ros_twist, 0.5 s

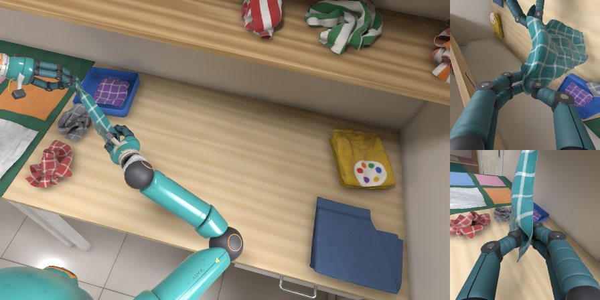R 573 11 1041, 65 66 -38, 76 -56 33, 0, tips 0 -4 145, 12 1 146, -12 2 147. L 616 135 1175, 43 -67 -61, -9 63 -77, 0, tips 0 6 142, 12 -9 145, -12 -8 145. Base. Camera 109 -404 1842, 53 8 -84, 25 -97 6

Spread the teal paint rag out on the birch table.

right_twist: {linear: {x: 0.013, y: -0.039, z: 0.070}, angular: {x: -0.49, y: -0.05, z: 0.09}}
right_gripper: {position: 0.000}
right_thumb: {thumb_x: 0.000, thumb_y: 0.000, thumb_z: 0.000}
right_index: {index_x: 0.000, index_y: 0.000, index_z: 0.000}
right_middle: {middle_x: 0.000, middle_y: 0.000, middle_z: 0.000}
left_twist: {linear: {x: -0.001, y: 0.033, z: -0.034}, angular: {x: 0.08, y: -0.27, z: -0.10}}
left_gripper: {position: 0.000}
left_thumb: {thumb_x: 0.000, thumb_y: 0.000, thumb_z: 0.000}
left_index: {index_x: 0.000, index_y: 0.000, index_z: 0.000}
left_middle: {middle_x: 0.000, middle_y: 0.000, middle_z: 0.000}
cmd_vel: {linear: {x: 0.000, y: 0.000}, angular: {z: 0.000}}
